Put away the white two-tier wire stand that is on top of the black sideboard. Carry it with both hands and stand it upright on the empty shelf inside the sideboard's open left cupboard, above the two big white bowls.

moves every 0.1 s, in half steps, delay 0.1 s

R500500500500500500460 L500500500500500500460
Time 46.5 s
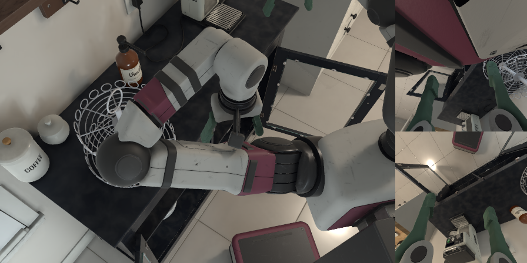C559 R562660440500600500402500481100e603624400 L520660343500600500402500481100e472624313

R500502498498504502500 L500500500496496498500
R498504498498508504500 L500498500489488493500
R492510495493516505500 L496500500473476485500
R487516493489524509500 L490502501460462480500
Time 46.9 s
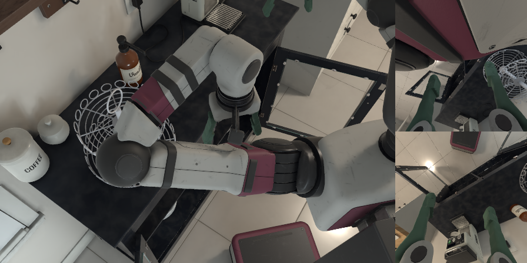C559 R561661439498600497401497488096e604625401 L519660343507599490404503472085e472625313

R483520490487532511500 L484504502450450475500
R481524490485536510500 L477506506442444474500
R479524490483538510500 L473510507440442475500
R481522488481538510500 L471512507442440478500
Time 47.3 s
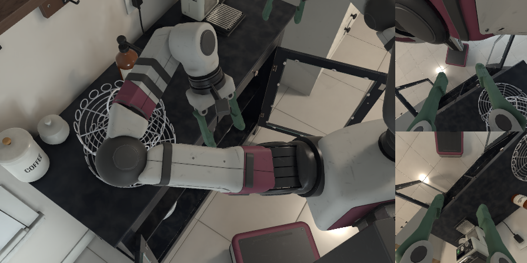C559 R557666437488599488402490515062e605631404 L515661344536584459424501434060e470630314

R483520486479538510500 L469514507442438478500
R482520484479540510500 L465516510442438480500
R482520484477540508500 L459520512444438480500
R483522486473540507500 L456522513446436482500
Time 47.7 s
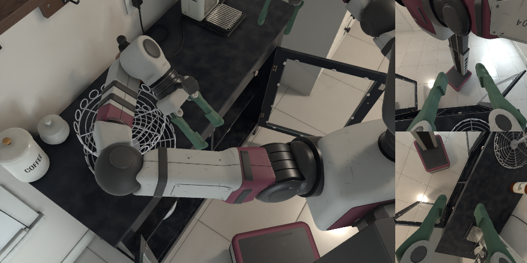C559 R553670434476595478412489545060e606638406 L507665346571554454461476411060e469635312

R481522486471542507500 L448522515450432482500
R480524484469544505500 L440522514452430483500e497538474
R478524484465546504500 L432522513456428481500e499526472
R478526482463546504500 L423520510458426481500e505506472
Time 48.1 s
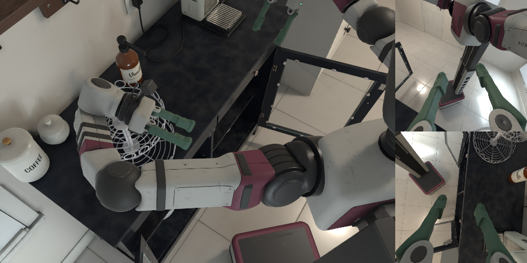C559 R548675431463587466432500574060e607646407 L493670349594528484502445416060e468642306

R478528482458548501500 L411512506464424482500e505506470
R478528482452550499500 L399504505470422483500e504522464
R476530481448554498500 L390498496476420479500e507536456
R472532479440556496500 L383492483481420474500
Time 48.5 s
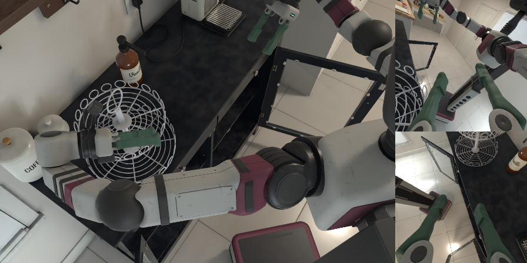C559 R543682427448573455465530589060e609658407 L471671350592516536535425444060e470646298

R470532477434554493500 L389496470487426468500
R472532477430554492500 L402508457492432465500
R472530479428552492500 L422536455491440455500
R474528481427546490500 L446570462490448447500
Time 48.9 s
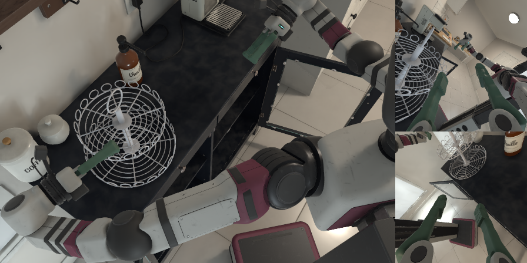C559 R536689421431550447501573568060e610673404 L450674340564500577534410471060e473661288

R478526484429540490500 L467596484490458443500
R481524486433536491500 L485606508492470441500
R487518491447528492500 L498590520495480451500
R492512495464516494500 L504560521495488469500
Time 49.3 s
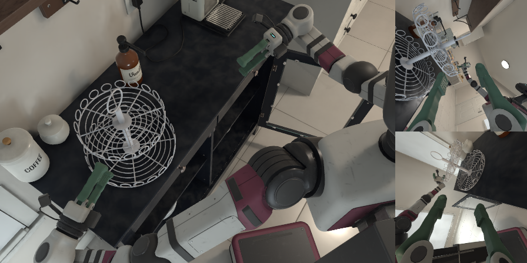C559 R532694418420530448520595523060e610684399 L445695340540482590499402481060e481683286

R498504498482508498500 L505530513498496486500
R500500498494502499500 L502510504498498496500
hold
R500500500500500500500 L500498500
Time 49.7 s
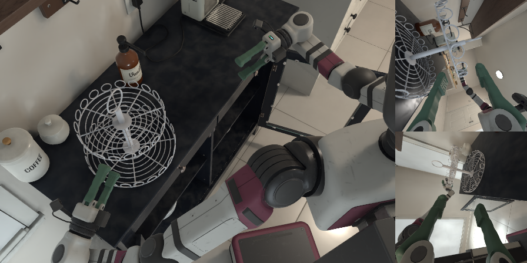C559 R532694418419526448522597514060e610686398 L446699342536481591493402482060e482686287

hold
hold
L501498506
L506496517
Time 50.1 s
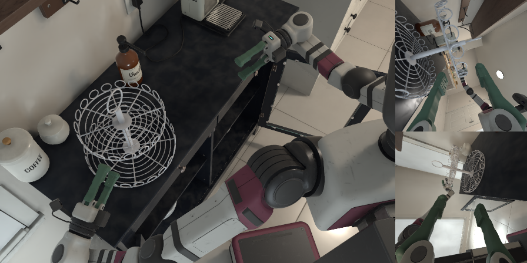C559 R532694418419526448522597514060e610686398 L446699342536481591493402482060e482685287

L513494532
L519492546
L519494546
R500500500 L514494534
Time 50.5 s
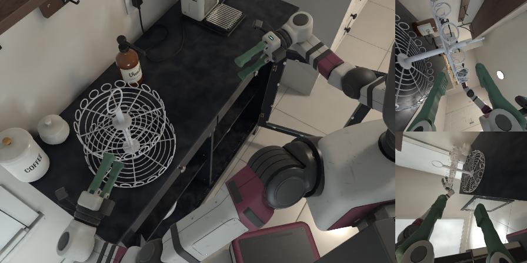C559 R532694418419526448522597514060e610686398 L449697351536481591493402482060e482682283

L508496519500500500500
hold
hold
L500500498500500500460
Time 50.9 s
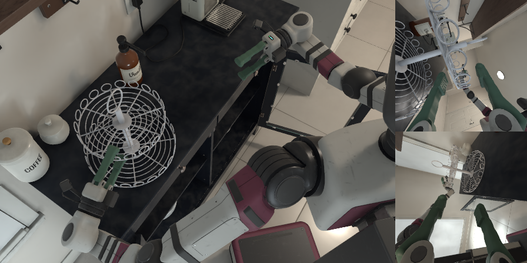C559 R532694418419526448522597514060e610686398 L450697353537481591493402482060e482681283

L500500500500500500460
L502500500500500500460
hold
L500500500500500500460
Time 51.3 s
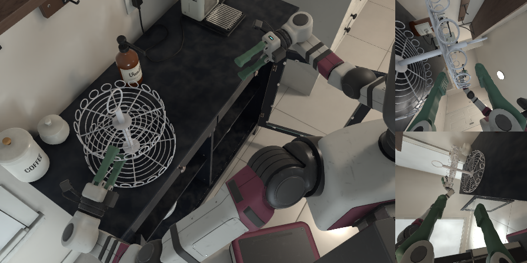C559 R532694418419526448522597514060e610686398 L450697353537481591493402482051e482681283

L500500500500500500460
L500500500500500500460
L500500500500500500466
hold
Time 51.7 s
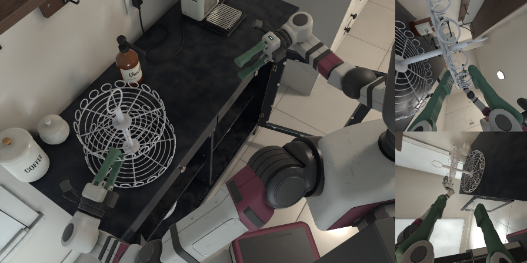C559 R532694418419526448522597514060e610686398 L450697353537481591493402483031e482681283

hold
hold
hold
hold
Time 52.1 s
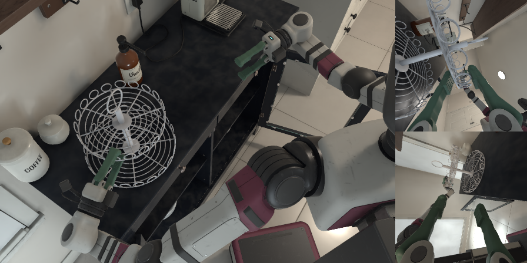C559 R532694418419526448522597514060e610686398 L450697353537482591493402484030e482681283

hold
hold
L500496500
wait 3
L504498502
L510498505
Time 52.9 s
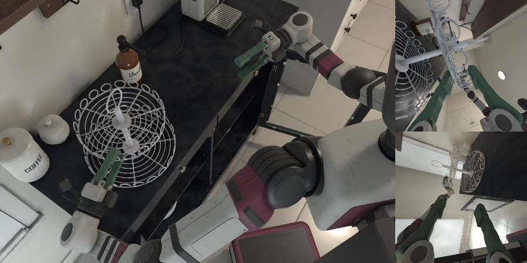C559 R532695418419526448522597514060e610686398 L450697354537482591493402484030e481680283

L519498508
L533498516
L542498521
L546500523
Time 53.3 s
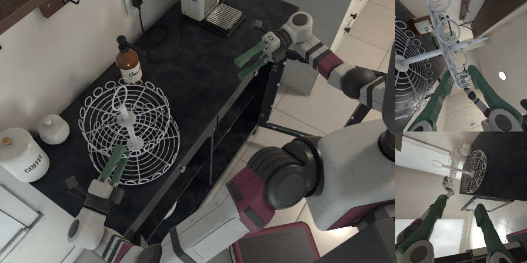C559 R532694418419526448522597514060e610686398 L456697357536482592494402484030e482677279

L548500523502504498500
L546500521
L546500521
L546500521
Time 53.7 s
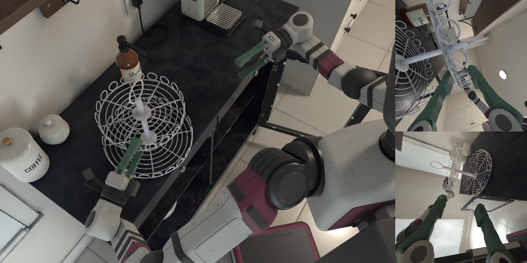C559 R532694418419526448522597514060e610686398 L466697362537483591494402484030e483674276

L548500521
L546500521
L546500521
L546500521
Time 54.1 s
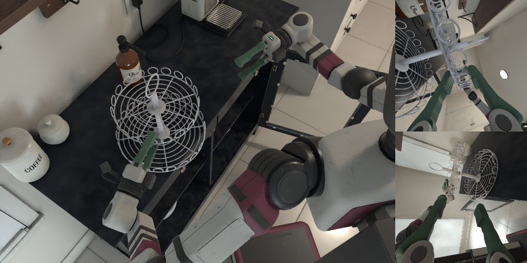C559 R532694418419526448522597514060e610686398 L476697366537483591494402484030e485674274

L546502521
L546504521
L546506521504500498500
L546504521
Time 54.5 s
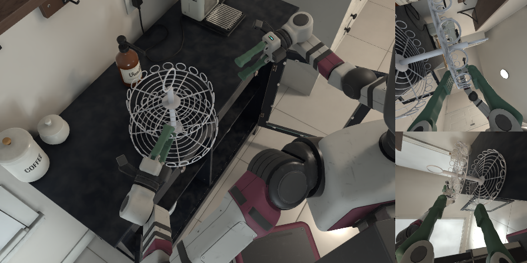C559 R532694418419526448522597514060e610686398 L486698371537483591494401484030e489679272

L546496523
L546494521
L542496517504500498500
L533498510
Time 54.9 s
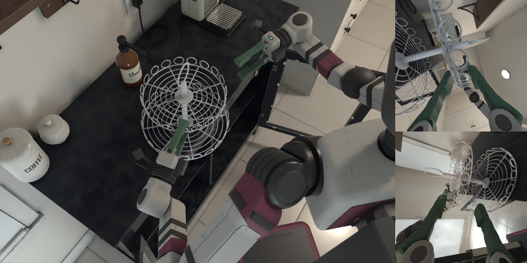C559 R532695418419526448522597514060e610686398 L495698376537483591494402484030e495687271

L522496504504500498500
L510496501
hold
hold
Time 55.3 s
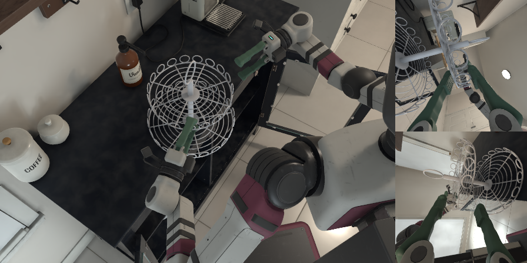C559 R532695418419526448522597514060e610686398 L498698376536483592494402484030e497689271

hold
R492504495
R481510490
R465516484500502500500
R454518479
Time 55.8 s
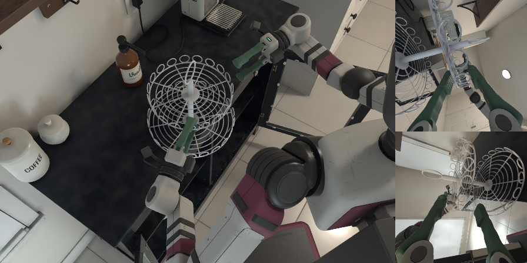C559 R529696417418526448522597514060e608685397 L498698376536483592494402484030e497689271

R460514480500502500500
R473510485
R489504493
hold
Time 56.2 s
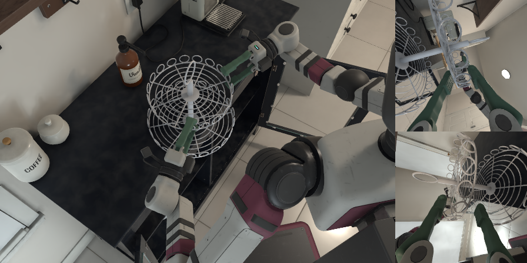C559 R521699413418526449522597513060e604684395 L498698376537482591493402484030e497689271

R502500500
R502500500500502500460
R500500498500502500460
R500500498500500500460
